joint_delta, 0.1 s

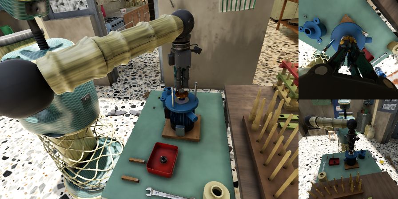R joints 115 20 82 92 -66 -90 -140, 715 80 249, 0 0 -100, 51 -86 0, 8. Torso joints 447. Camera 891 -493 597, -42 71 -57, 89 43 -13

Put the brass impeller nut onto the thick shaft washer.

R499501498502499503501492
